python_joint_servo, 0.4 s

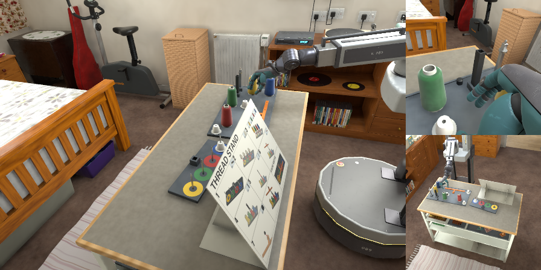R joints -22 86 53 -31 -49 89, 699 209 97, 34 37 -86, 73 -69 0, 44, tips 15 18 122, 24 77 123, 6 77 123, -9 31 78, -18 32 70. Torso joints 622. Base. Camera 377 1369 703, 39 -71 -59, -90 -43 -8
arm.servo_j([-0.389, 1.496, 0.053, -0.535, -0.847, 1.554])
arm.gripper.move(0.044)
arm.move_thumb(0.015, 0.018, 0.122)
arm.move_index(0.024, 0.077, 0.123)
arm.move_middle(0.006, 0.077, 0.123)
arm.move_ring(-0.009, 0.031, 0.078)
arm.move_little(-0.018, 0.032, 0.070)
torso.move(0.622)
base.move(0.000, 0.000, 0.000)

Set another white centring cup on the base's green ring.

arm.servo_j([-0.408, 1.438, 0.079, -0.576, -0.807, 1.617])
arm.move_little(-0.018, 0.032, 0.071)
